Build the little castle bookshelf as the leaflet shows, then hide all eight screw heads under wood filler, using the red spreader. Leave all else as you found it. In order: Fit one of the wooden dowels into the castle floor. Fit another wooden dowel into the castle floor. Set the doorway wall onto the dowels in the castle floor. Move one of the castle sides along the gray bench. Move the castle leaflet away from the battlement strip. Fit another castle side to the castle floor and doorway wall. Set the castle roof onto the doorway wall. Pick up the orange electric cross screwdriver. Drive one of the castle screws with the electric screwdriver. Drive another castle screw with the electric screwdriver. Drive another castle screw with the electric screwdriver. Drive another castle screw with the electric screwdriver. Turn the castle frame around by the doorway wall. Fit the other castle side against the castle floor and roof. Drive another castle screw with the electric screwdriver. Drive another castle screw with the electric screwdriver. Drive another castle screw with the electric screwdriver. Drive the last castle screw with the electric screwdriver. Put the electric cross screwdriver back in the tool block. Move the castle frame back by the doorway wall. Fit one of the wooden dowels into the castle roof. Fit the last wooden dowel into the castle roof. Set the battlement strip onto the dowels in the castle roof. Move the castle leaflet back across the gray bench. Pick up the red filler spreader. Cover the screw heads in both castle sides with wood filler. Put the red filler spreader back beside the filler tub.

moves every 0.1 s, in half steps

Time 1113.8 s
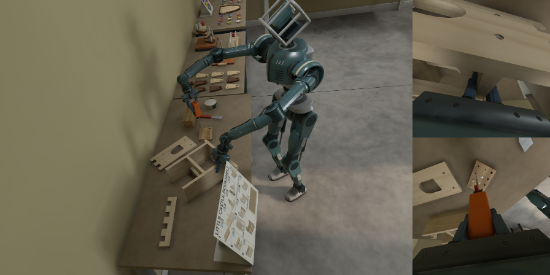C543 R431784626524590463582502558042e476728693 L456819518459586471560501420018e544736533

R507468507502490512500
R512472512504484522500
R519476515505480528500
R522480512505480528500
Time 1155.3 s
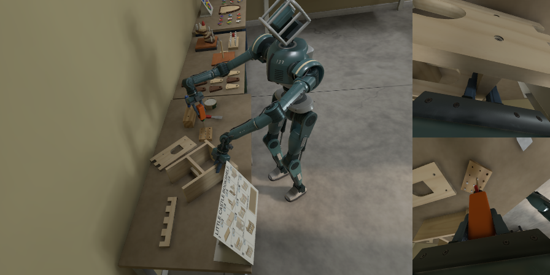C543 R438792626523591465581502558042e482757692 L456819518459586470559500419018e544736533

R500508502
R500508502
R500506502e499496504
hold
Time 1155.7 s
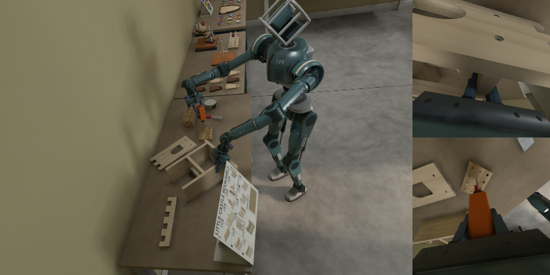C543 R438794626523591465581502558042e483757692 L456819518459586470559500419018e544736533

hold
R500498500
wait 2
R500490502
R500478502
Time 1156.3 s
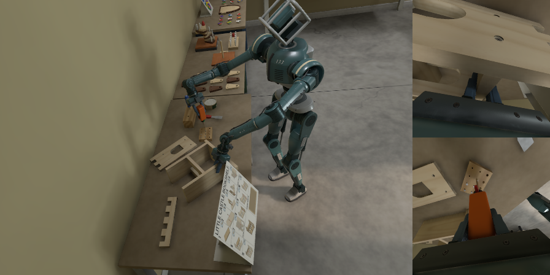C543 R438793627523591465581502558042e482757692 L456819518459586470559500419018e544736533

R500464502
R500456500
R500460500
R500472500
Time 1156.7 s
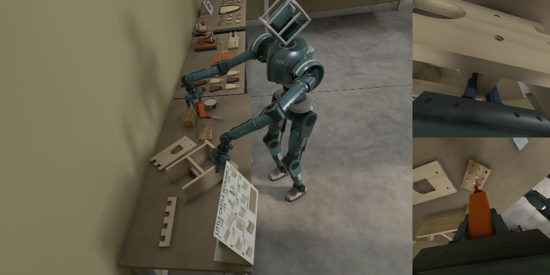C543 R438786626523591465581502558042e481754692 L456819518459586470559500419018e544736533

R500486500
hold
hold
R502500500498500498500
R502504498495500497500
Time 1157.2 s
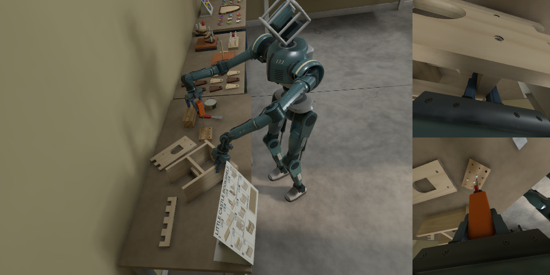C543 R438785626523591465581502558042e481754692 L456819518459586470559500419018e544736533

hold
hold
hold
R502508500
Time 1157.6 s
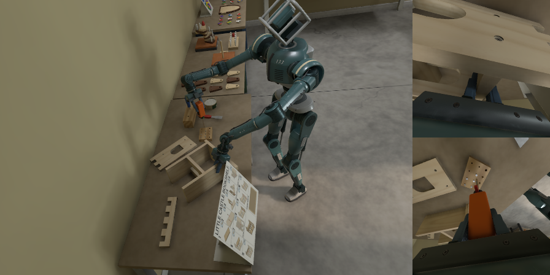C543 R438786626524590463582502558042e481754692 L456819518459586470559500419018e544736533

R504518499
R504526499
R502528500
R502522500
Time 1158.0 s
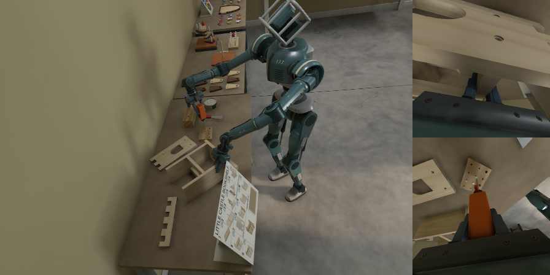C543 R438792626524590464582502558042e482757692 L456819518459586470559500419018e544736533

R500510500
R500502500
hold
hold
R500500502
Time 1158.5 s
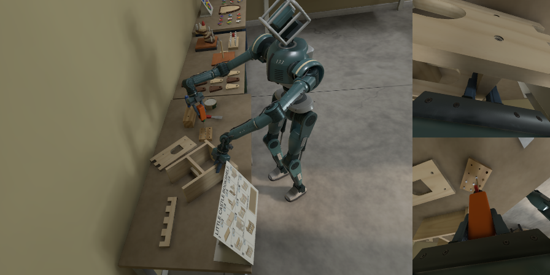C543 R438793626524590464581502558042e482757692 L456819518459586470559500419018e544736533

hold
R500504502
R500508500
R500510500
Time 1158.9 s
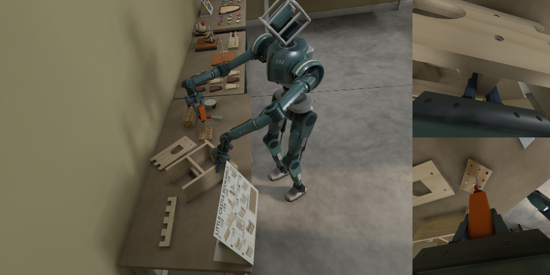C543 R438794626524590463582502558042e483758692 L456819518459586470559500419018e544736533

R502508500
hold
R500506502500500498500
hold
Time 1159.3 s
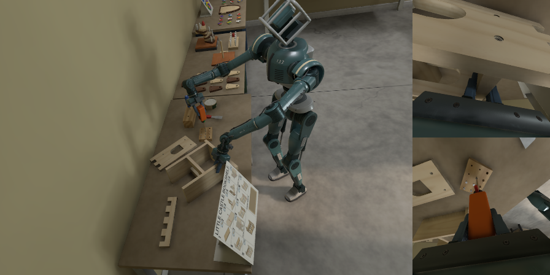C543 R438794626524590463581502558042e483758692 L456819518459586470559500419018e544736533

hold
R502506500
hold
hold
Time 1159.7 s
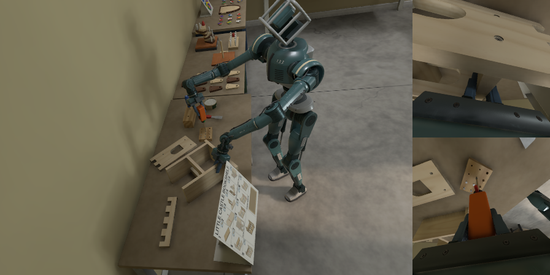C543 R438794626524590463581502558042e483758692 L456819518459586470559500419018e544736533

hold
hold
hold
hold
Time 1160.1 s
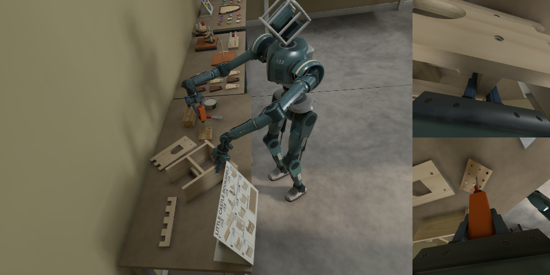C543 R438794626524590463581502558042e483758692 L456819518459586470559500419018e544736533

hold
hold
hold
hold
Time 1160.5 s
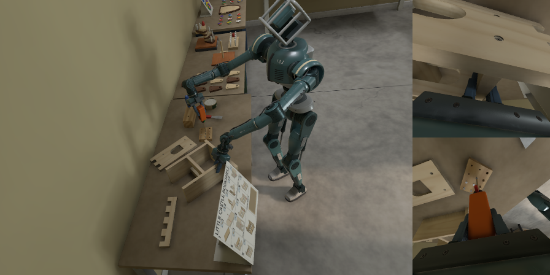C543 R438794626524590463581502558042e483758692 L456819518459586470559500419018e544736533

hold
hold
hold
hold
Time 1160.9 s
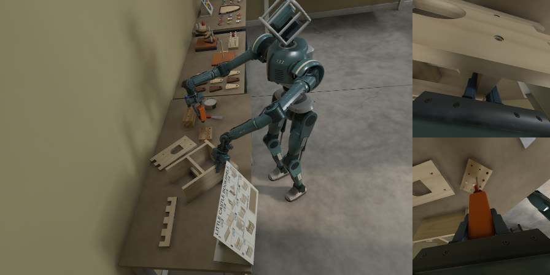C543 R438794626524590463581502558042e483758692 L456819518459586470559500419018e544736533

hold
R502498502
R502490502
R500470500
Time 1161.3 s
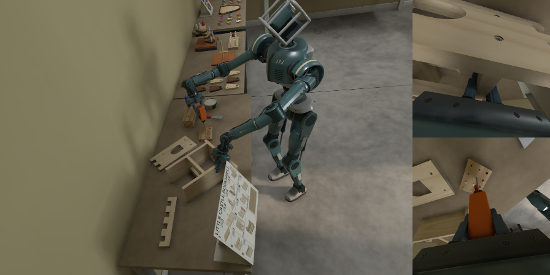C543 R438793626524590464582501558042e483758692 L456819518459586470559500419018e544736533

R500450500
R500444502500498502500
R501444508501496506500
R502442522502492512500
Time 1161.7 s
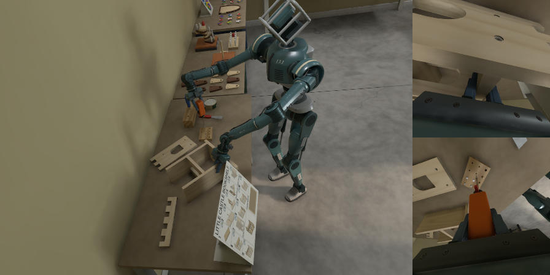C543 R439782627523591465580503560042e481754692 L456819518459586470559500419018e544736533

R502440534503486520500
R503444542502480526500e496478549
R509450541505478528500e498470559
R514456536505478530500e502474557
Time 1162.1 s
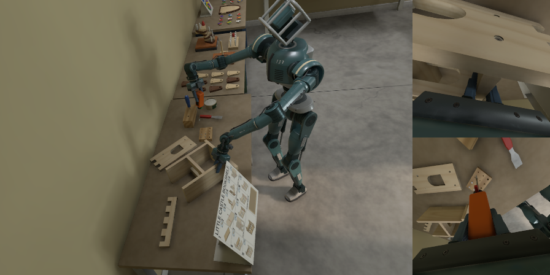C543 R440770635509595470569516571042e480749702 L456819518459586470559500419018e544736533

R521464527505478530500e506486546
R529476515505478530500e509498539
R537488504505478530500e510504533
R545500490505478532500e508506523
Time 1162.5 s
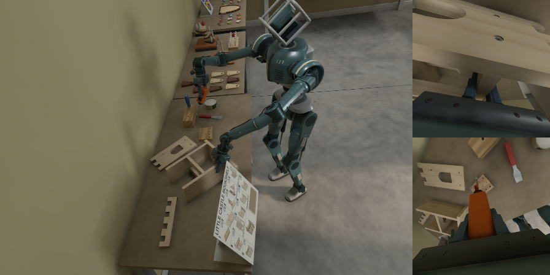C543 R447767638491596474551527582042e482748711 L456819518459586470559500419018e544736533

R553510477505478532500
R563524465505478530500
R569536454505478528500
R572544447505478528500
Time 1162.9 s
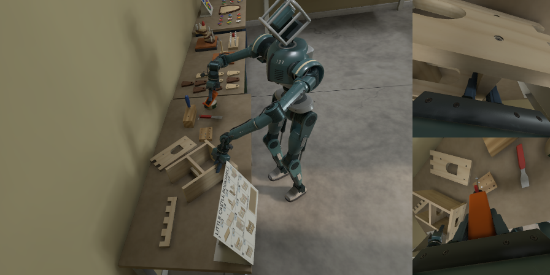C543 R460773629474593475531532590042e483751712 L456819518459586470559500419018e544736533

R571548441504480526500
R569552440504482524500
R569554438504482524500
R569556438504482524500
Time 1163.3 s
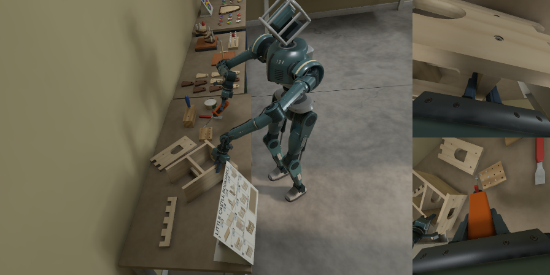C543 R475785616461588474512533594042e484758702 L456819518459586470559500419018e544736532

R564556436502484522500
R562558437502484522500
R562558437504484522500
R562560435504484524500
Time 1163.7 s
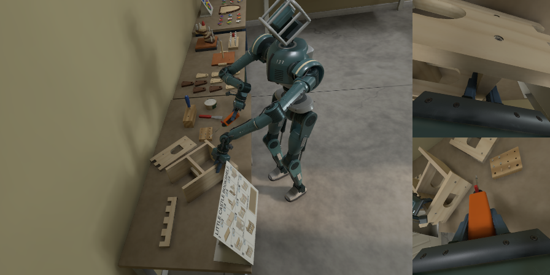C543 R489798602450582471495531595042e487765688 L456819518459586470559500419018e544736532

R560560433504484524500
R558560435504482524500
R556560436502482524500
R552560434502480526500e548536435
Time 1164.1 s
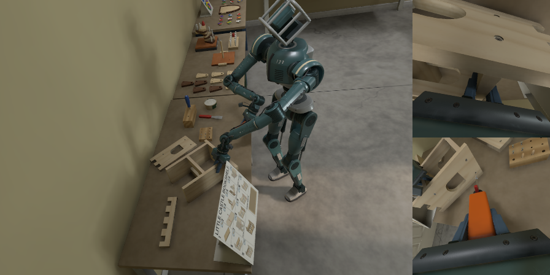C543 R501812588440572466477526594042e493772672 L456819518459586470559500419018e544736532

R550562435505480528500e554534436
R548560437505480530500
R543556440505478530500
R535554445505478530500
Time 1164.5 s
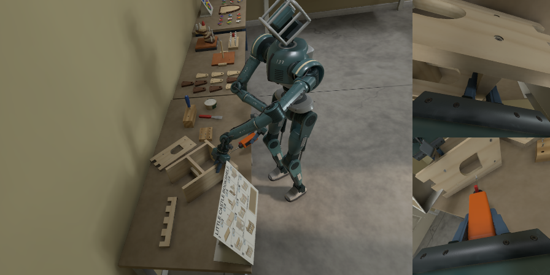C543 R510825574432560458458515590042e505777659 L456819518459586470559500419018e544736533

R530550448505478530500
R525546453505478530500
R520540460505480528500
R514528473503486520500
